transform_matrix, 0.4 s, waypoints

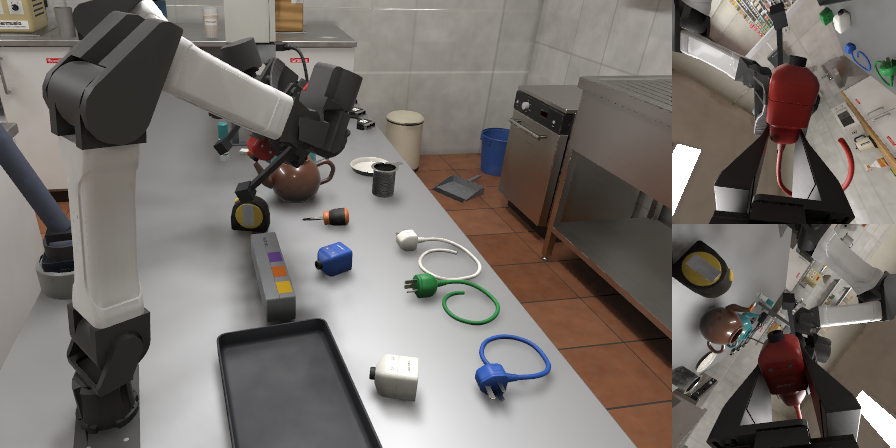R 325 29 204, -13 98 -17, -72 2 69, 42. L 355 37 237, 19 -97 15, 77 5 -63, 33. Camera 155 -812 507, 30 83 -47, 95 -32 3
right matrix: -0.680 -0.721 -0.134 0.325 -0.214 0.020 0.977 0.029 -0.702 0.692 -0.168 0.204; gripper: 0.042
left matrix: -0.604 0.775 0.187 0.355 -0.231 0.054 -0.971 0.037 -0.763 -0.630 0.146 0.237; gripper: 0.033

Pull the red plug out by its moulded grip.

right matrix: -0.672 -0.728 -0.133 0.324 -0.214 0.020 0.977 0.031 -0.708 0.685 -0.169 0.204; gripper: 0.033
left matrix: -0.603 0.776 0.184 0.354 -0.228 0.054 -0.972 0.038 -0.764 -0.628 0.145 0.238; gripper: 0.023
